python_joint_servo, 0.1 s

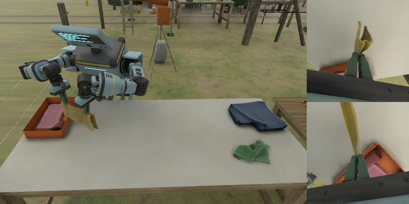R joints 123 23 -74 98 96 -96 2, 494 -40 236, 6 17 -98, 96 -27 1, 4. L joints 123 30 -75 87 100 -100 -46, 543 128 233, -4 -17 -98, 96 -26 1, 6. Torso joints 385. Base. Camera 1295 708 931, -79 -19 -58, -25 97 1
right.servo_j([2.145, 0.399, -1.294, 1.704, 1.671, -1.681, 0.030])
right.gripper.move(0.004)
left.servo_j([2.145, 0.527, -1.313, 1.515, 1.750, -1.742, -0.805])
left.gripper.move(0.006)
torso.move(0.385)
base.move(0.000, 0.000, 0.000)

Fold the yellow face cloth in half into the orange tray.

right.servo_j([2.145, 0.398, -1.294, 1.703, 1.671, -1.681, 0.027])
left.servo_j([2.145, 0.528, -1.314, 1.515, 1.750, -1.743, -0.801])
left.gripper.move(0.004)
base.move(0.000, 0.000, -0.003)
